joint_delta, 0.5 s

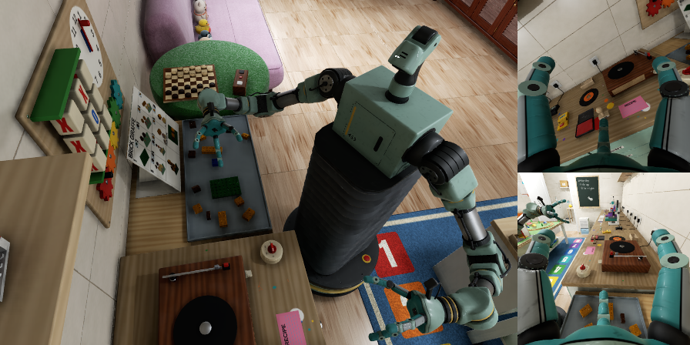R joints 21 44 8 99 -85 86 -140, 503 -280 357, 36 93 -5, 79 -33 -51, 142, tips 0 -82 147, 71 41 147, -71 41 147. L joints -16 44 38 121 -91 55 -142, 449 379 348, 84 -53 -7, -53 -85 3, 142, tips 0 82 147, 71 -41 147, -71 -41 147. Torso joints 373. Base. Camera 802 335 1138, -36 -47 -80, -82 57 3

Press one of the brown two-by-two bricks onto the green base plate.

R379551534546582226707500 L500499499499500500498500 B500500500
